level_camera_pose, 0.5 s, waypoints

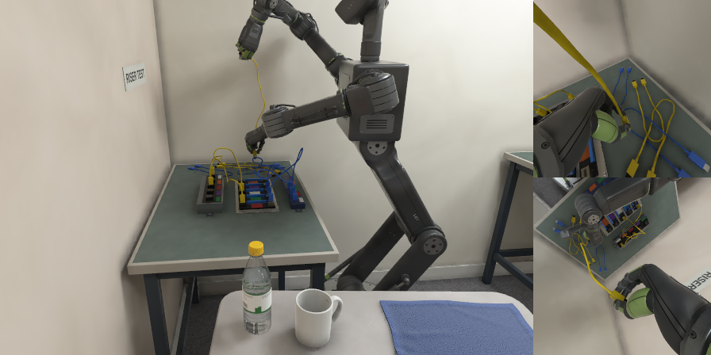R -89 38 1487, -46 51 72, -12 77 -62, 7, tips 15 36 124, 24 59 125, 6 58 125, -10 43 56, -22 42 51. L -55 447 1519, -1 93 37, 100 1 -1, 4, tips 15 -33 124, 16 -61 125, 7 -44 64, -10 -41 57, -22 -40 51. Base. Camera 553, 0 35 94, 100 1 0
R478510622454551572488577438007t500500500i500500500m500500500r500500500l500500500 L486612630499593537600501499004t500500500i500500500m500500500r500500500l500500500 B500500500

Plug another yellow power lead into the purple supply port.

R477516615478566572488571431000t500513496i499494498m499494497r500499501 L492603621499593537600501500000t501490497i502510497r500499499l500499499
